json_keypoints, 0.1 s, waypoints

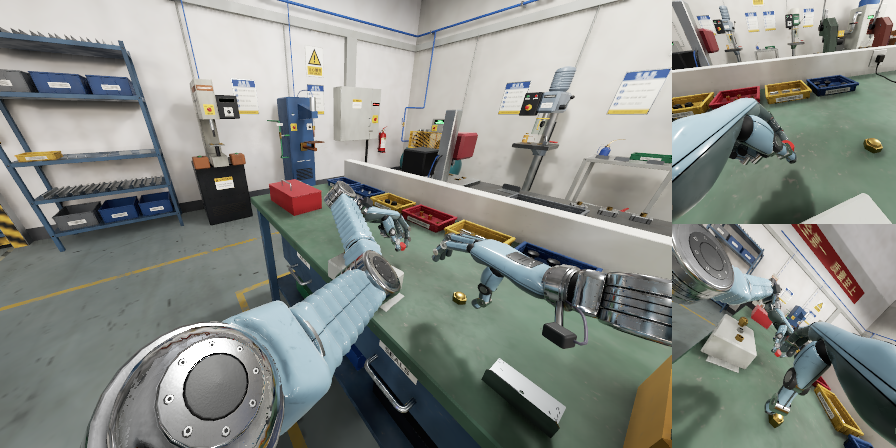R 561 249 120, 7 35 -93, 18 92 36, 100, tips 16 31 126, 25 147 127, 6 147 127, -11 148 122, -28 151 106. L 630 459 74, -3 -55 -83, -100 -1 5, 0, tips 18 -70 128, 16 -107 127, 7 -64 81, -10 -64 58, -22 -63 51. Camera 130 77 435, 50 75 -44, 83 -56 0
{"right": {"points": [553.0, 206.4, 231.7, 550.4, 193.9, 98.1, 571.6, 303.8, 141.3], "thumb": [16.2, 30.8, 126.1], "index": [24.9, 147.4, 127.2], "middle": [6.5, 147.2, 127.3], "ring": [-11.4, 147.9, 122.4], "little": [-27.9, 151.0, 106.1]}, "left": {"points": [633.6, 524.9, 173.8, 619.9, 458.7, 74.1, 639.9, 459.0, 73.2], "thumb": [18.0, -70.1, 128.5], "index": [16.1, -106.7, 126.8], "middle": [6.7, -64.2, 81.2], "ring": [-9.9, -64.0, 57.9], "little": [-22.0, -62.6, 51.2]}}

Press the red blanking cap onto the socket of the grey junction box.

{"right": {"points": [553.5, 206.4, 231.6, 550.9, 194.4, 98.2, 570.5, 303.7, 141.2], "thumb": [16.3, 31.1, 125.9], "index": [24.8, 147.4, 127.9], "middle": [6.5, 147.5, 127.7], "ring": [-11.4, 148.6, 122.5], "little": [-27.9, 151.4, 105.9]}, "left": {"points": [632.0, 531.1, 132.0, 619.2, 460.6, 35.3, 639.2, 460.7, 34.6], "thumb": [16.1, -78.4, 126.2], "index": [17.6, -97.0, 124.9], "middle": [7.7, -63.7, 77.2], "ring": [-10.2, -64.4, 57.7], "little": [-20.7, -61.7, 51.4]}}
